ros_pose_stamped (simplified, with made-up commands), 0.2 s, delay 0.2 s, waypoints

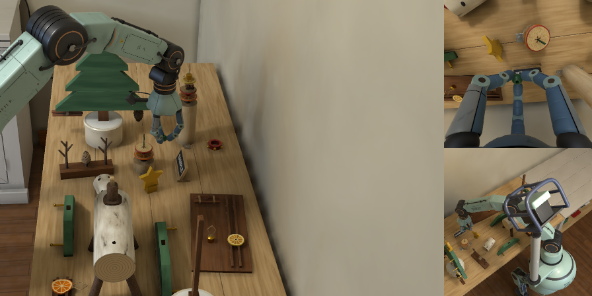R 474 338 145, 1 0 -100, 60 80 1, 15, tips 0 -16 146, 12 7 146, -14 8 146. Base. Camera 312 -1148 1147, 18 80 -57, 98 -16 8
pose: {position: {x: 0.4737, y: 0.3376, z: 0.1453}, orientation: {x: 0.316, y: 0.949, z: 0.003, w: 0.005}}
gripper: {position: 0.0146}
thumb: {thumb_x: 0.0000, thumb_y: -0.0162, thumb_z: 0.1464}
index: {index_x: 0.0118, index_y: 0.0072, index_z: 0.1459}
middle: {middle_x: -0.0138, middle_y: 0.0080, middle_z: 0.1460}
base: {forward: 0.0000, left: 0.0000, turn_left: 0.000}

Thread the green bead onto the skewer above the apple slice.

pose: {position: {x: 0.4301, y: 0.3837, z: 0.1519}, orientation: {x: 0.312, y: 0.950, z: 0.004, w: 0.001}}
gripper: {position: 0.0003}
thumb: {thumb_x: 0.0000, thumb_y: -0.0075, thumb_z: 0.1426}
index: {index_x: 0.0026, index_y: 0.0003, index_z: 0.1408}
middle: {middle_x: -0.0030, middle_y: 0.0019, middle_z: 0.1405}
base: {forward: -0.0005, left: -0.0002, turn_left: 0.000}
